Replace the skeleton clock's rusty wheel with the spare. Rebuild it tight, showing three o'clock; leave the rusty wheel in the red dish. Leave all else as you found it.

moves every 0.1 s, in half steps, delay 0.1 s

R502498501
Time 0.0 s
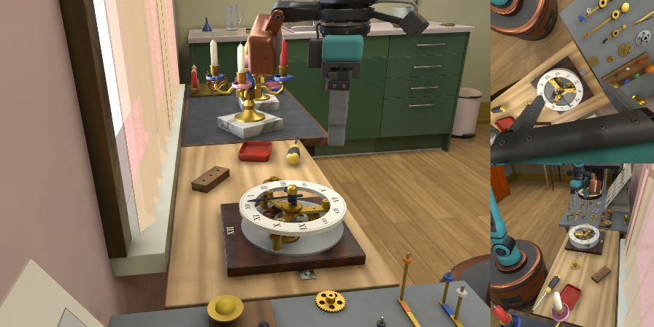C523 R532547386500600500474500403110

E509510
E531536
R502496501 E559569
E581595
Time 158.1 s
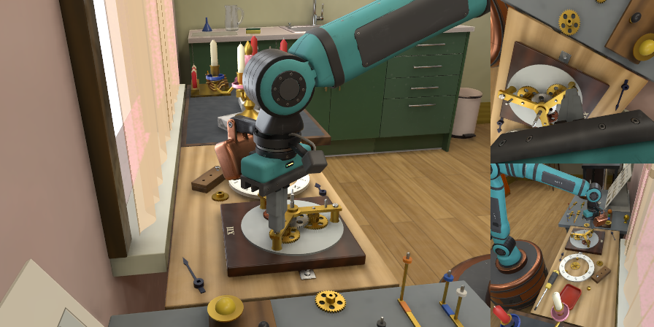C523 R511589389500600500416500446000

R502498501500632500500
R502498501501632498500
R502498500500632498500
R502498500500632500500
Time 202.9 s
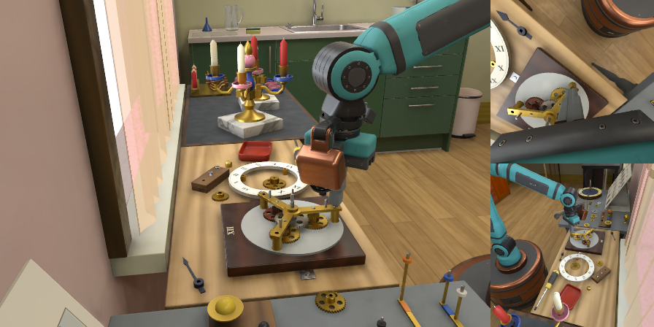C523 R539590410500600501590501456000

R502508499499366498500
R502508500500366498500
R502508500498364500500
R502508501498364499500
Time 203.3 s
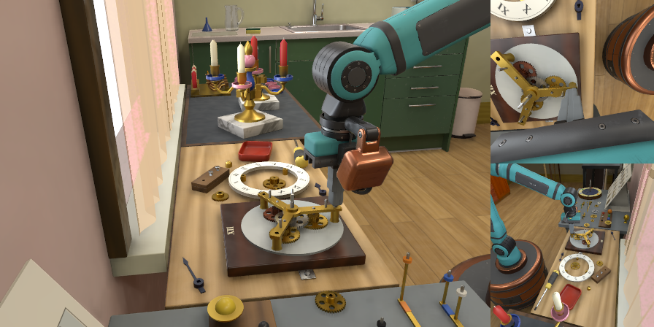C523 R539589410500600500589500545000

R503510499500366500500
R503510500500366500500
R503508500502374499500
R503510501502410499500
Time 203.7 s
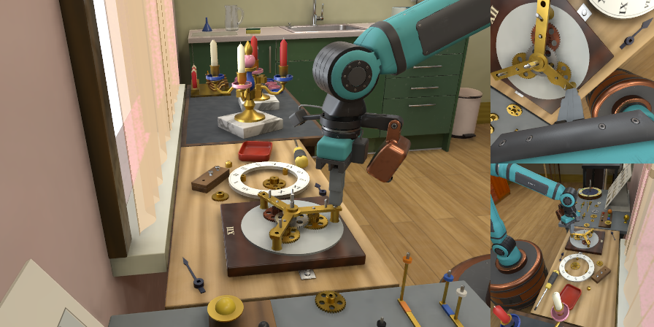C523 R539589409500600500529500596000

hold
R502510500500486500500
hold
hold
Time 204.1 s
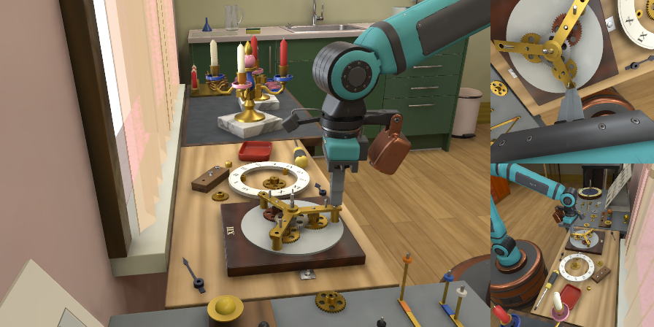C523 R539589409500600500509500600000

R502500500
R502490500500506500500
R502490500500544500500
R502490502500588500500
R502494502500620500500
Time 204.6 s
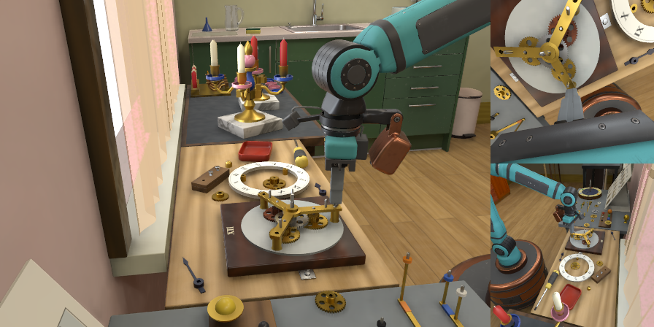C523 R539589409500600500533500595000

R503496501500630500500
R503498501500632500500
R503498500500632500500
R502498501499632502500
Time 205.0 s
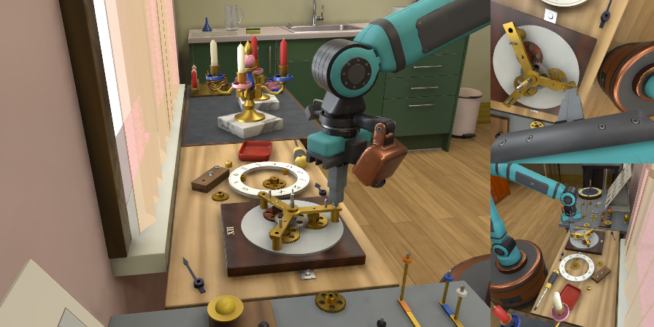C523 R539588409501600500591499541000

R502498501499632502500
R502498500500632502500
R502498500500632500500
R502496502500632500500
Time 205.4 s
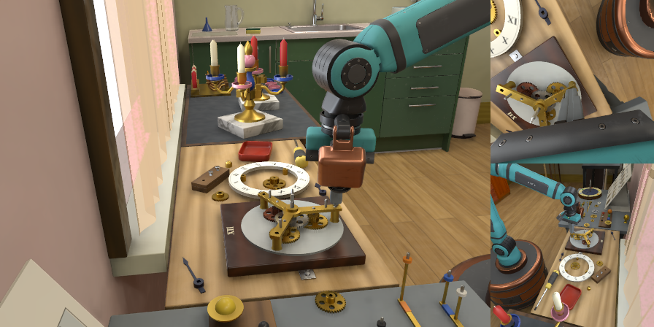C523 R539589409500600500596500471000

R503496501500632500500
R503498501500632500500
R501498501500632500500
R502498501500632500500
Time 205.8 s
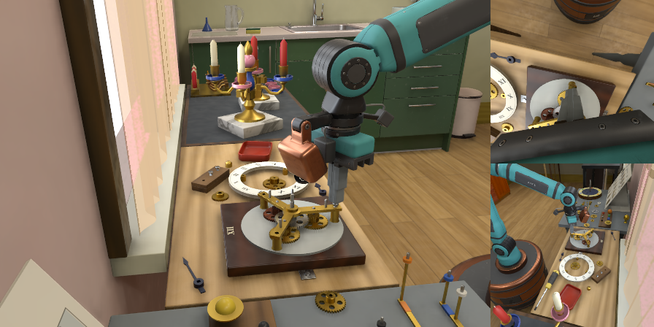C523 R539589409500600500544500410000

R502498501502632501500
R502498500502632500500
R502498500500632500500
R502498499500632500500
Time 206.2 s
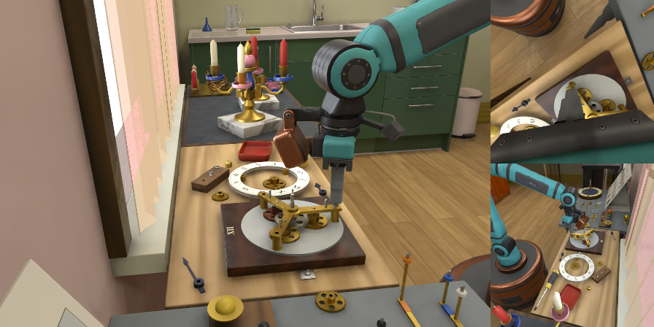C523 R539589409500600500454500411000

R503498501500632500500
R501498502500632500500
R502498501500632500500
R502498501500632500500
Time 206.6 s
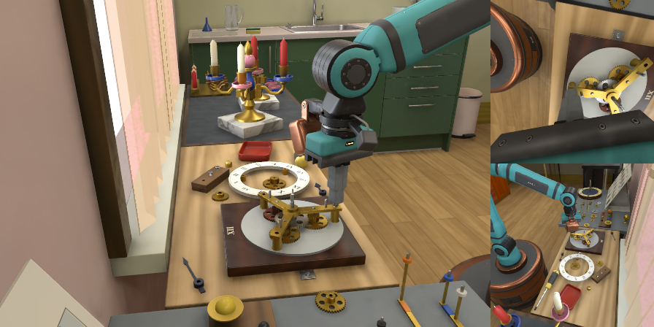C523 R539589409500600499404500473000

R502498501502632501500
R502496500502632500500
R502496500500632500500
R503498501500632500500
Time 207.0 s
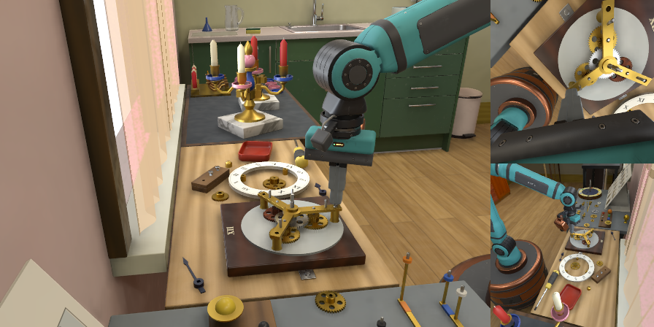C523 R539589409500600500415500552000

R501500502499624498500
R501506501499586499500
R502512501500534500500
R502512501500466500500
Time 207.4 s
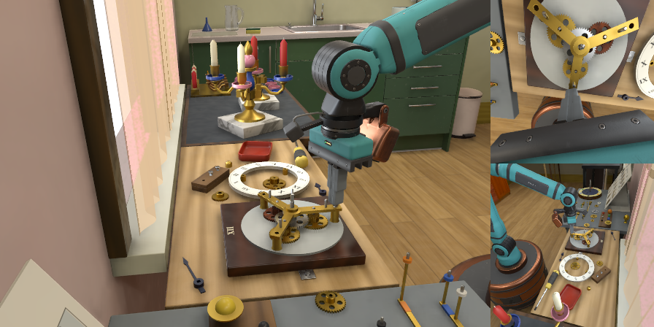C523 R539589409500600500457500590000

R502508501500412500500
R502508501500378500500
R502508501500368500500
R503508500500366500500
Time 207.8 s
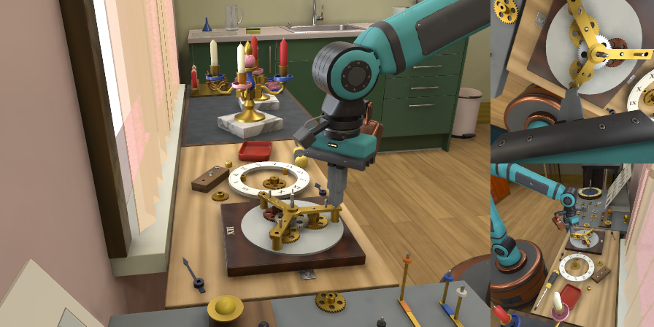C523 R539589409500600500412500548000

R503508501500366500500
R503508501500364500500
R502508500500364500500
R502508500500364500500
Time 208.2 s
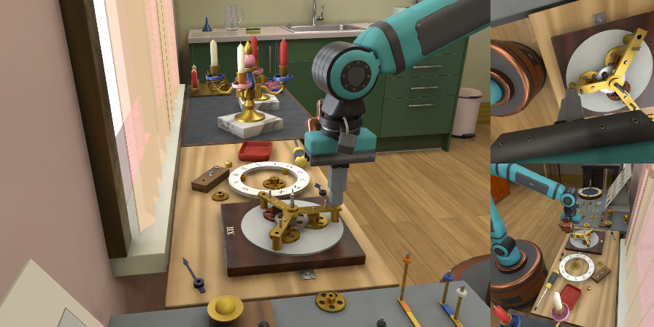C523 R539589409500600500405500468000

R502508501499366502500
R502508501499366502500
R501508501499366501500
R500508500500366500500
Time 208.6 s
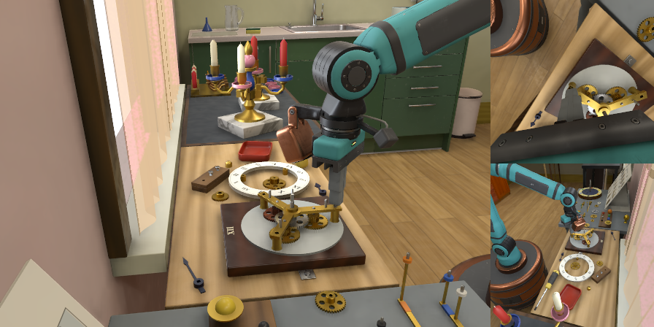C523 R539589410500600500458500409000

R502508499500366500500
R502508500500366500500
R502510500500364500500
R502508500500364500500
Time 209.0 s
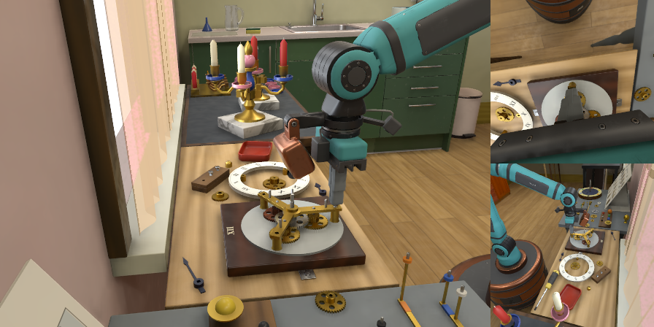C523 R539589410500600500538500408000

R503508499498364499500
R501508498498366499500
R501508499499366499500
R502508499500366500500
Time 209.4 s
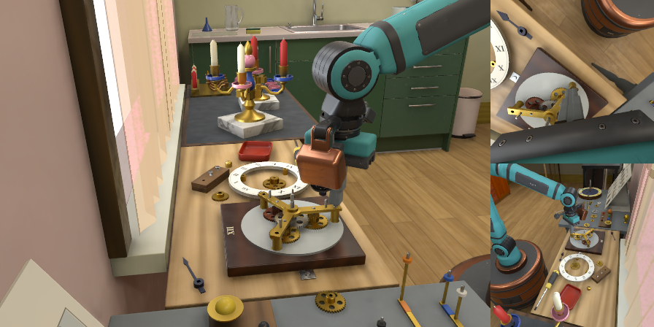C523 R539589410500600500590500456000

R502508499498366501500
R502508500498366500500
R502508500500366498500
R502510499501364498500
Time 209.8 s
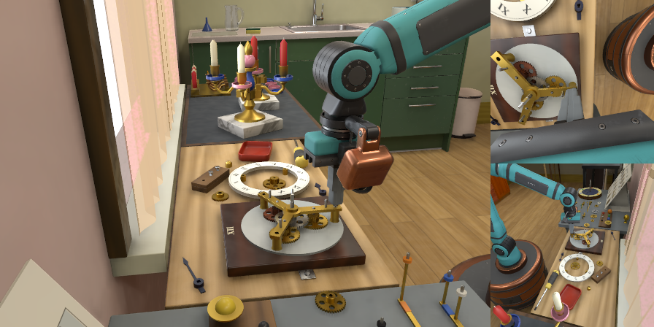C523 R539589410500600500589500545000

R503510499500364500500
R503510500500364500500
R503508500500374500500
R503510501502412499500
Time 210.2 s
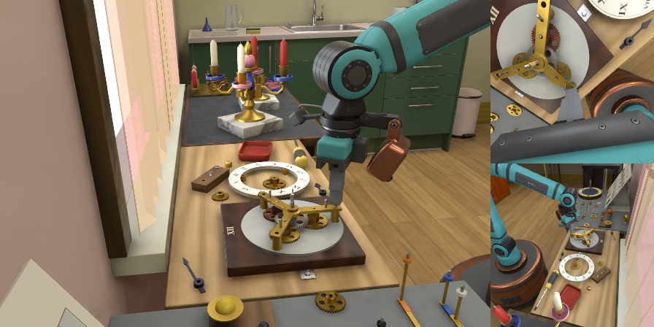C523 R539589410499600500528500596000

R502510499499454498500
hold
hold
hold
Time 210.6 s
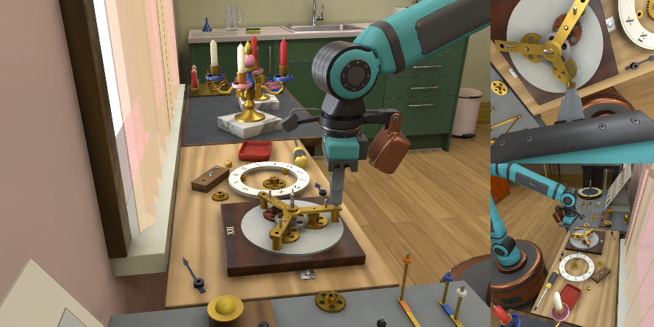C523 R539589410500600500509500600000

R502500500
R502492500500508500500
R502490500500544500500
R504490500500588502500
R502494502500618502500
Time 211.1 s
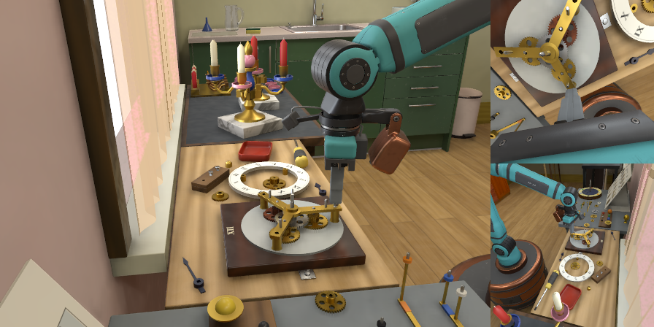C523 R539588409500600500532500595000

R503496501500630500500
R501498502500632500500
R503498500500632500500
R503498500500632500500
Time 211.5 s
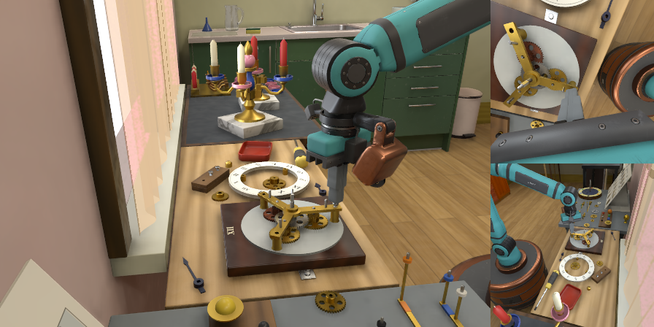C523 R539588409500600500591500542000

R502496501500632500500
R502498500500632500500
R502498502500632502500
R502498502500632502500
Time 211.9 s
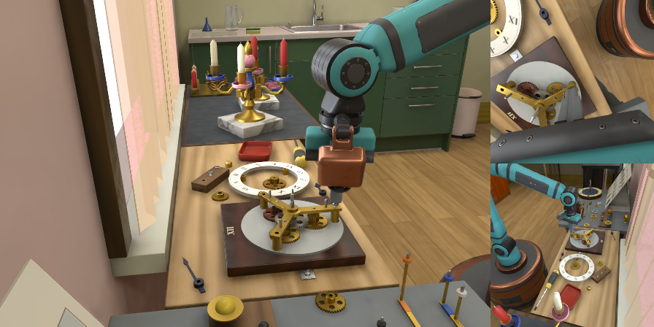C523 R539588409500600500592500462000

R503496501500632500500
R503498501500632500500
R501498501500632500500
R502498501502632501500
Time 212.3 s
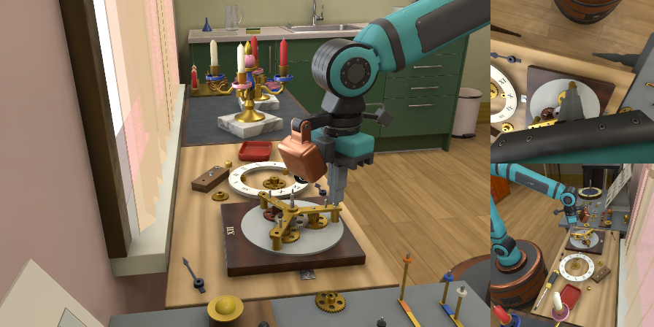C523 R539588410501600500535500406000

R502498501500632500500
R502498500500632502500
R502498500500632502500
R502496499500630500500
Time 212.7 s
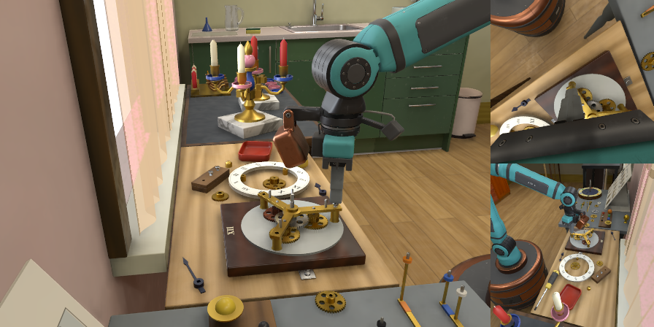C523 R539588410500600500464500407000

R502498499500630500500
R501498502500632500500
R502498501501632498500
R502498501501632498500
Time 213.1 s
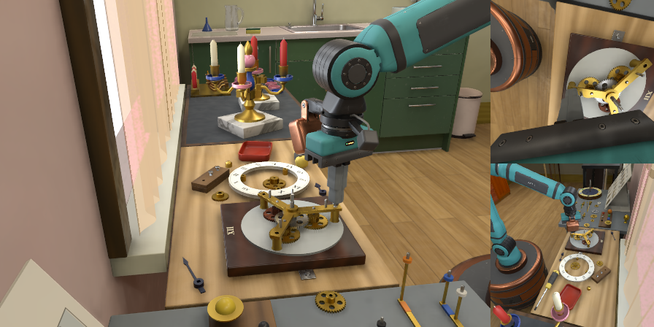C523 R539588409500600500404500472000

R502500501500624500500
R502506500500586500500
R502512502500536500500
R502512501500466500500
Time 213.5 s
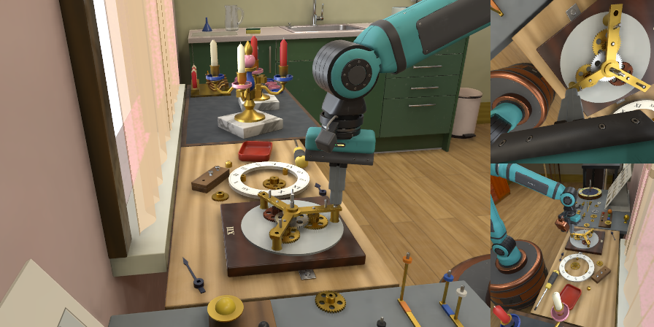C523 R539589409500600500404500529000

R502508501500412500500
R502508501500378500500
R502508500500368500500
R502508500500366500500
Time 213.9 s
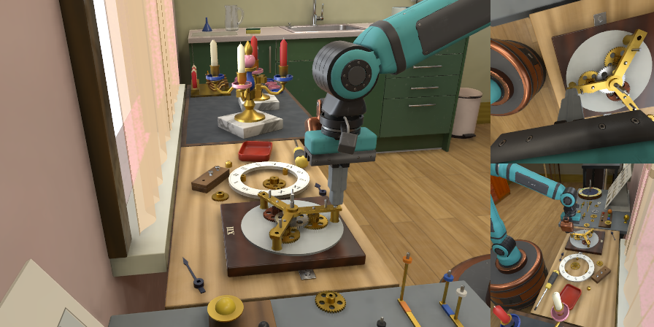C523 R539589409500600500403500478000

R502508501500366500500
R502508501500366500500
R500508500500366500500
R500508500498364501500
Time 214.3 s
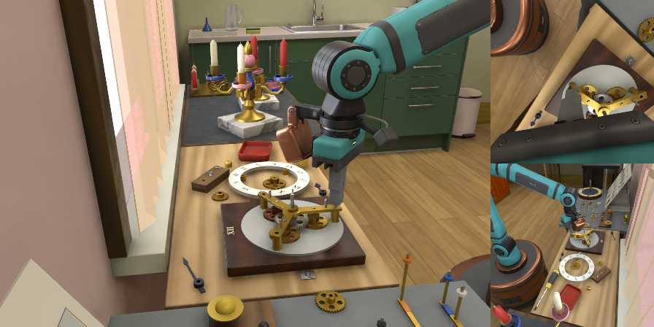C523 R539589410500600500450500414000

R500508500498364501500
R500508500498366500500
R502508500500366500500
R502508500500366502500
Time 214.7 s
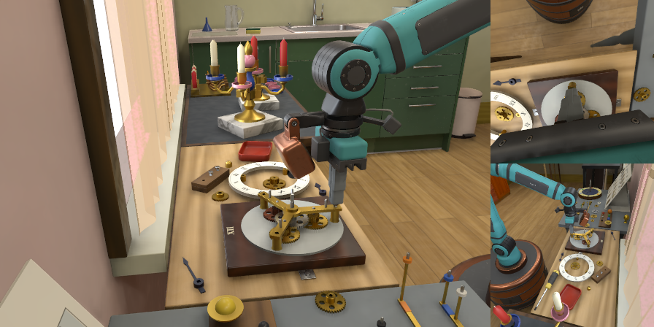C523 R539589410500600500529500404000

R501508498499366502500
R501508498500366500500
R501510499499366499500
R502510499499364498500
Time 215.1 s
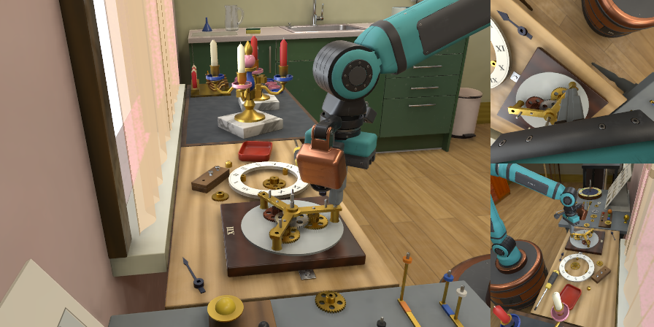C523 R539589410500600501590501456000

R502508499499366498500
R502508500500366500500
R502508500500366500500
R502508501500366500500
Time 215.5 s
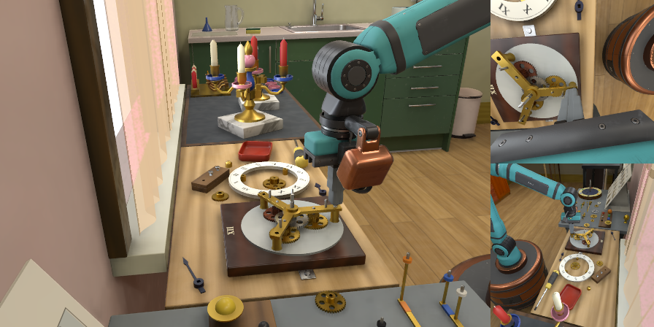C523 R539589410500600500589500545000

R503508499500366500500
R503508500500366500500
R503508500500372500500
R503508501501410497500
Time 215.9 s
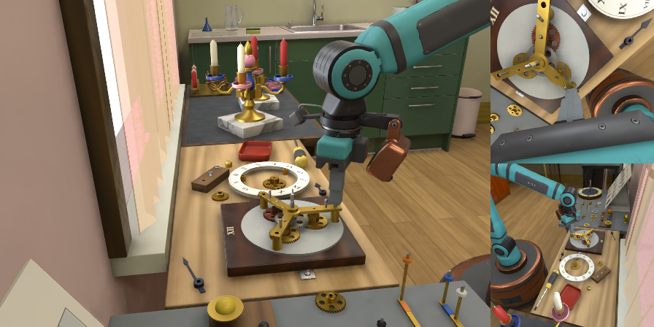C523 R539589409499600500529501596000

R502508501501454498500
hold
hold
hold
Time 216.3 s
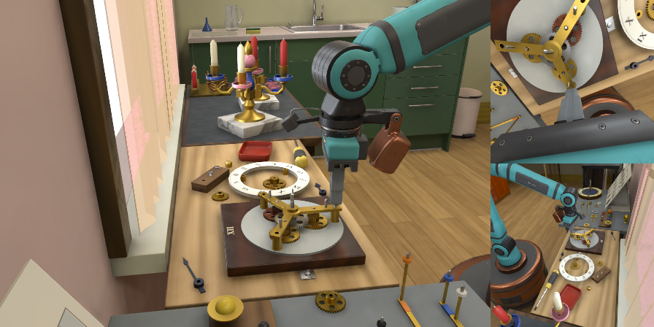C523 R539589409500600500509500600000

R502498500
R502490500
hold
R504490502
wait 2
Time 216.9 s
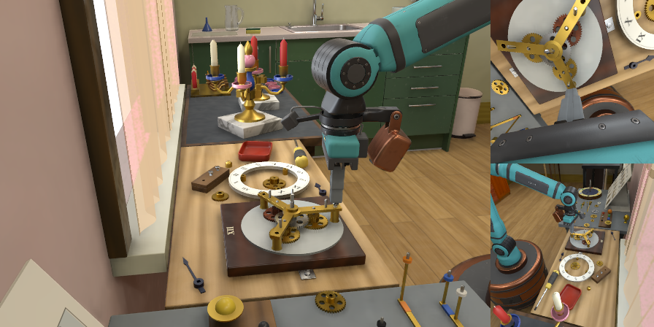C523 R539588409501600500509500600000

hold
R500498500500500502516
hold
R502506500
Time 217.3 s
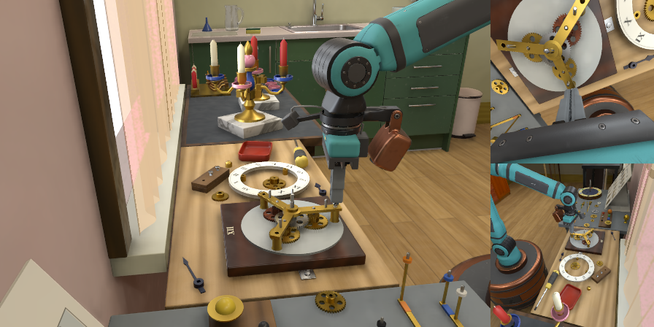C523 R539588409500600500509500600016

R502514502
hold
R502506502
hold
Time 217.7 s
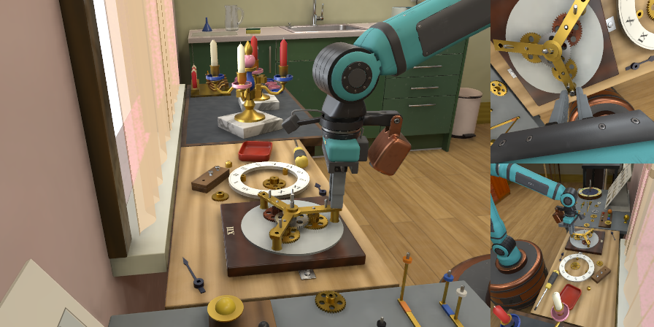C523 R539590410500600500509500600016

hold
hold
R502498500498500500484
hold
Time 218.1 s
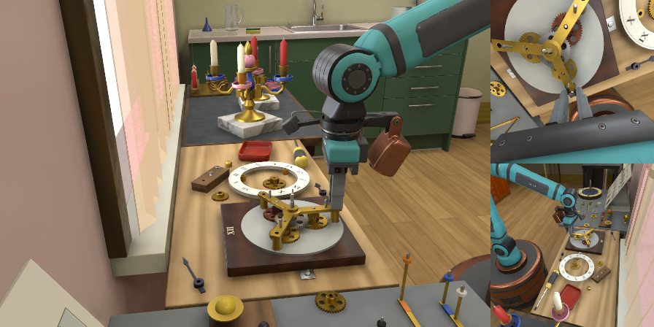C523 R539590409500600500509500600010

hold
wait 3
R502486500
R502472500
R502460500
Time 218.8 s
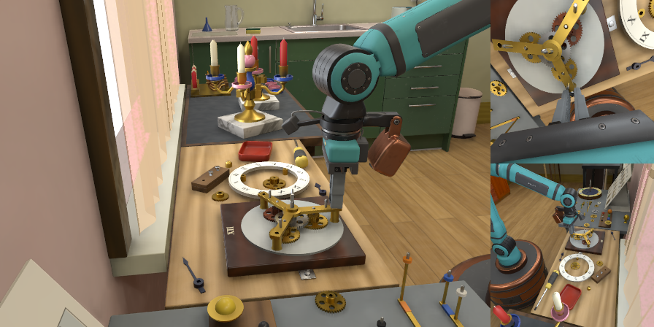C523 R539590409500600500509500600009

R498454504500502500500
R482458518500516500500
R461468534500534500500
R436480552500552500500
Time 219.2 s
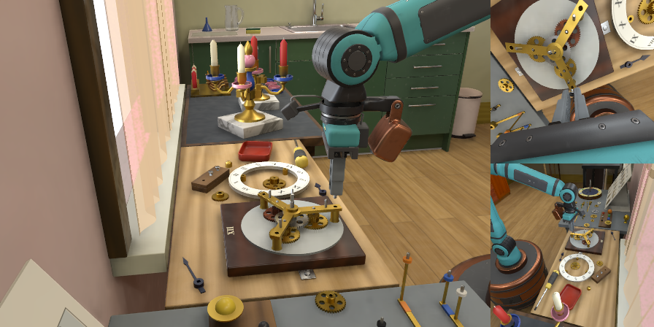C523 R537582411500600500514500599009

R418490564500562500500
R407494571500568500500
R405496575500572500500
R404496576501574502500
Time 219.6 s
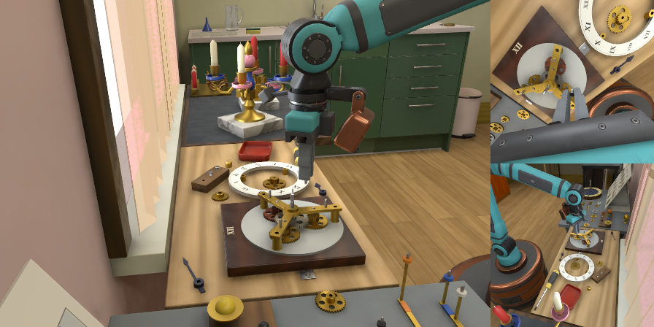C523 R522580422500600499551500586009

R404498576501574502500
R405498573501572502500
R405498576501572501500
R404498576502572501500
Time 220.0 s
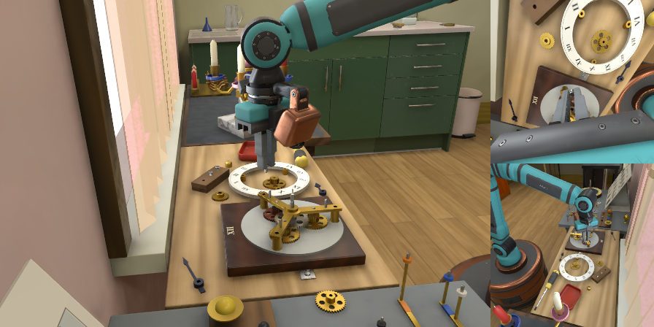C523 R504581435500600499584500555009

R404498574500572500500
R405502574500572500500
R410508571500570500500
R421520563502564502500
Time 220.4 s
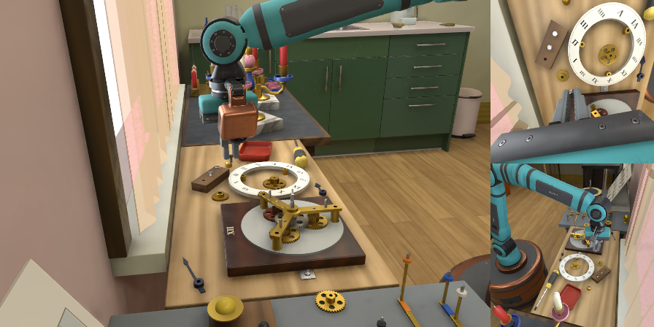C523 R487581449501600499599499512009

R434534552502556502500
R455542535502548502500
R472546521500538500500
R488540511500528500500
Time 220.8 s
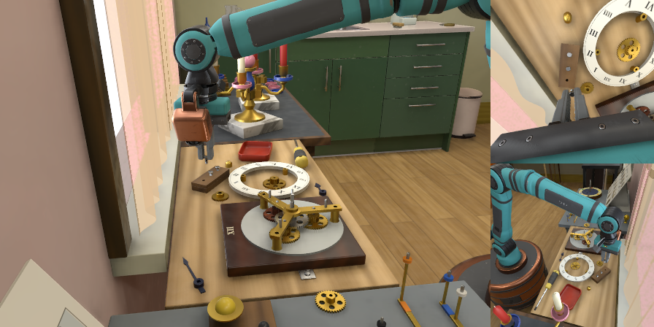C523 R476586457500600500598500481009

R497530505500518500500
R501516502
R503506501
hold
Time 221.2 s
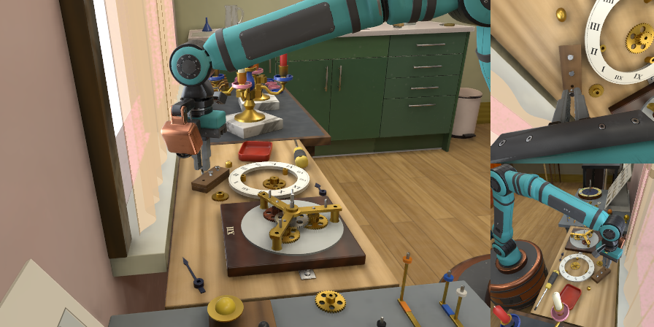C523 R474593458500600500595500467009

hold
hold
R503508501
R503518501
R503522501
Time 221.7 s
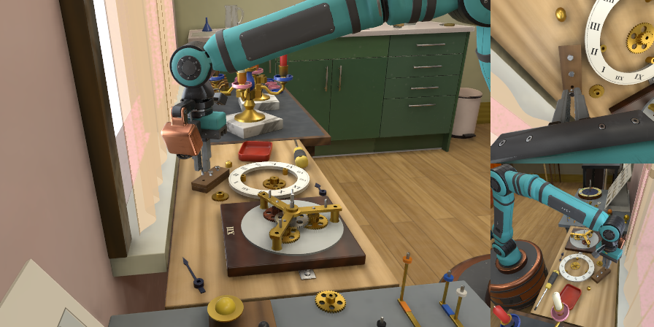C523 R474594458500600500595500468009

R503518501
R503512501501502502500
R502512499
hold
